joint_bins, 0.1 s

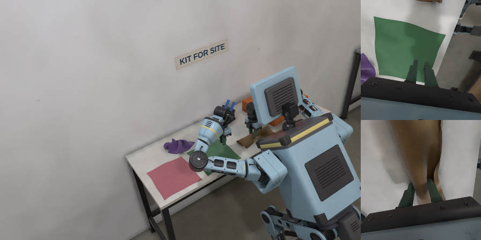R joints 142 15 -89 103 -76 91 -1, 453 -2 15, -1 0 -100, -100 0 1, 33. L joints 147 58 -73 120 -64 113 -22, 414 270 123, 1 1 -100, -100 1 -1, 17. Torso joints 215. Base. Camera -668 1016 1213, 75 -34 -56, -49 -86 -13

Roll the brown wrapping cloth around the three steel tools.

128 128 128 128 128 128 128 53 128 128 128 128 128 128 128 39 128 128 128 128
